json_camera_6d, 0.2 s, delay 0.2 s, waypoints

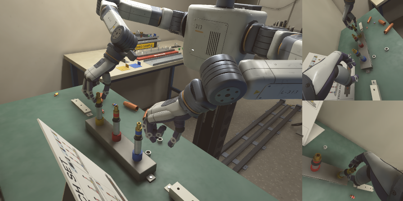R -188 -12 728, -7 87 48, -86 19 -47, 21, tips 14 29 124, 25 64 126, 6 66 125, -10 43 56, -22 41 51. L 30 98 514, -7 88 48, 88 28 -39, 29, tips 15 -25 124, 24 -69 125, 6 -69 125, -10 -41 66, -21 -39 60. Base. Camera 502, 7 -88 -48
{"right": {"position": [-0.188, -0.012, 0.728], "rotation": [0.503, 0.448, -0.739, -0.861, 0.187, -0.473], "gripper": 0.021, "thumb": [0.014, 0.029, 0.124], "index": [0.025, 0.064, 0.126], "middle": [0.006, 0.066, 0.125], "ring": [-0.010, 0.043, 0.056], "little": [-0.022, 0.041, 0.051]}, "left": {"position": [0.030, 0.098, 0.514], "rotation": [0.477, -0.392, 0.787, 0.876, 0.284, -0.390], "gripper": 0.029, "thumb": [0.015, -0.025, 0.124], "index": [0.024, -0.069, 0.125], "middle": [0.006, -0.069, 0.125], "ring": [-0.010, -0.041, 0.066], "little": [-0.021, -0.039, 0.060]}, "base": [0.000, 0.000, 0.000]}

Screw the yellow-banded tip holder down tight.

{"right": {"position": [-0.188, -0.012, 0.727], "rotation": [0.720, 0.383, -0.579, -0.690, 0.302, -0.658], "gripper": 0.021, "thumb": [0.015, 0.029, 0.124], "index": [0.024, 0.066, 0.126], "middle": [0.006, 0.065, 0.125], "ring": [-0.010, 0.041, 0.064], "little": [-0.022, 0.039, 0.058]}, "left": {"position": [0.029, 0.098, 0.514], "rotation": [0.477, -0.392, 0.787, 0.876, 0.284, -0.390], "gripper": 0.029, "thumb": [0.015, -0.024, 0.124], "index": [0.024, -0.069, 0.125], "middle": [0.006, -0.069, 0.125], "ring": [-0.010, -0.040, 0.066], "little": [-0.022, -0.039, 0.059]}, "base": [0.000, -0.001, 0.000]}
